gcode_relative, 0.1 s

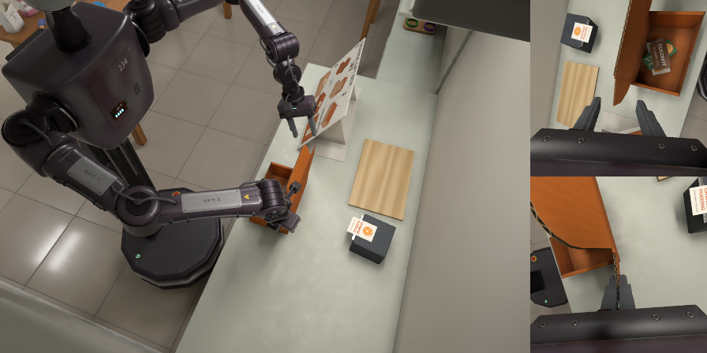R 615 -30 971, 5 28 -96, 99 -16 0, 2. L 574 248 1065, 41 -19 -89, -91 -18 -38, 54. Base. Camera 755 -470 1996, -21 47 -86, 92 40 -1

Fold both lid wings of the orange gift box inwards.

T1 G91 G1 X0.0 Y0.0 Z0.0 A0.0 B0.0 C0.0 S0.3
T2 G91 G1 X7.8 Y5.3 Z-9.1 A-1.1 B3.7 C0.4 S52.0
